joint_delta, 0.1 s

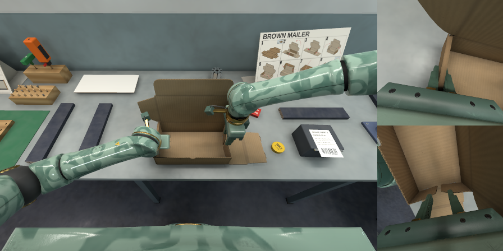R joints 97 29 -125 101 102 -66 2, 434 -147 80, 1 1 -100, 100 0 1, 38. L joints 40 32 -71 110 44 -98 101, 440 121 35, 50 1 -87, 0 -100 -1, 9. Torso joints 375. Base. Head 0 55. Camera 121 1 601, 58 0 -82, 0 -100 0

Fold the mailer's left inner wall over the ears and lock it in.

R484494497480501503486503 L500495499485500503498499 T499 B500500500
